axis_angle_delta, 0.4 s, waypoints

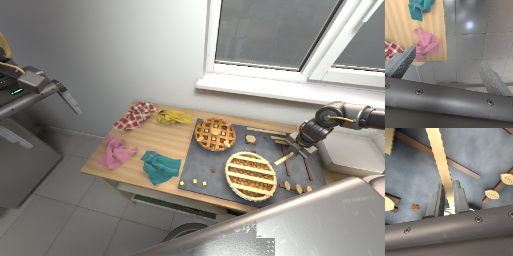R 334 -580 94, 1 0 -100, -98 -20 0, 16. L 438 239 469, 1 0 -100, -70 71 0, 110. Base. Head -16 50. Camera 124 -21 732, 62 -18 -77, -28 -96 0

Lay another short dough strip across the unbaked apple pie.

right position: -3.3 8.7 -0.1; rotation: 0.01 0.00 1.00 30.9; gripper: 1.4
left position: 0.0 0.0 0.0
base: 0.0 0.0 0.0
head: -0.1 -0.1
